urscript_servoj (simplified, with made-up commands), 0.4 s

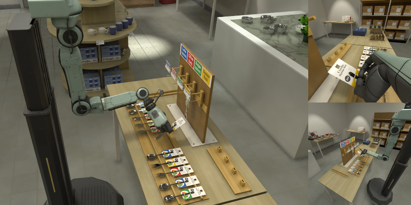R joints -6 -5 104 139 72 -72, 577 -79 115, 56 3 -83, 5 -100 0, 0, tips 22 44 129, 25 68 130, 8 54 76, -14 52 67. Torso joints 771. Base. Camera 227 -1398 1201, 15 82 -55, 99 -17 2
servoj([-0.1048, -0.0793, 1.8101, 2.4270, 1.2608, -1.2585])
rq_move(255)
set_thumb([0.022, 0.044, 0.129])
set_index([0.025, 0.068, 0.130])
set_middle([0.008, 0.054, 0.076])
set_ring([-0.014, 0.052, 0.067])
set_torso([0.771])
set_base([0.000, 0.000, 0.0000])

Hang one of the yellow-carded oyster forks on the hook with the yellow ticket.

servoj([-0.1335, -0.1351, 1.8005, 2.2784, 1.0077, -0.9342])
set_thumb([0.023, 0.050, 0.126])
set_index([0.025, 0.063, 0.128])
set_base([0.000, 0.000, 0.0001])
